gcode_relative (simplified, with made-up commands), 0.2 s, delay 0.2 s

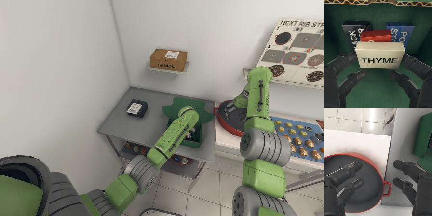R 638 -308 199, 0 0 -100, -3 100 0, 53, tips 18 -34 146, 18 35 147, -18 36 146, -18 -35 146. L 610 -45 65, 41 -2 -91, 5 100 0, 68, tips 18 44 147, 18 -40 147, -18 -29 146, -18 30 146. Base. Camera 114 13 744, 68 12 -72, 18 -98 0

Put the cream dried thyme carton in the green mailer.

T1 G91 G1 X0.0 Y0.0 Z0.0 A0.0 B0.0 C0.0 S53.5
T2 G91 G1 X0.0 Y0.0 Z0.0 A0.0 B0.0 C0.0 S69.9
T2 M100 (thumb) 0.0 3.3 0.5
T2 M100 (index) 0.0 -3.4 -0.3
T2 M100 (middle) 0.0 -1.9 0.5
T2 M100 (ring) 0.0 1.6 -0.2
